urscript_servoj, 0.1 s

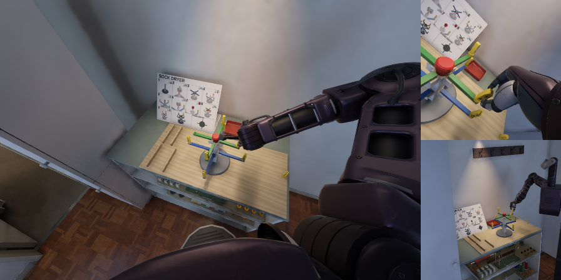R joints 108 51 -134 136 37 -81 125, 429 -204 255, 7 -1 -100, 88 -46 7, 13, tips 13 21 105, 13 58 106, 5 36 62, -8 34 54, -18 33 48. Torso joints 901. Base. Camera 124 -17 713, 59 -12 -80, -20 -98 0
servoj([1.8787, 0.8879, -2.3351, 2.3768, 0.6512, -1.4158, 2.1884])
rq_move(214)
set_thumb([0.013, 0.021, 0.105])
set_index([0.013, 0.058, 0.106])
set_middle([0.005, 0.036, 0.062])
set_ring([-0.008, 0.034, 0.054])
set_little([-0.018, 0.033, 0.048])
set_torso([0.901])
set_base([0.000, 0.000, 0.0000])

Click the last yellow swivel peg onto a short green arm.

servoj([1.9336, 0.9282, -2.3718, 2.3986, 0.6769, -1.4165, 2.1916])
rq_move(213)
set_index([0.013, 0.057, 0.106])
set_ring([-0.008, 0.034, 0.055])
set_little([-0.017, 0.033, 0.050])
set_torso([0.900])
set_base([0.000, 0.000, 0.0003])
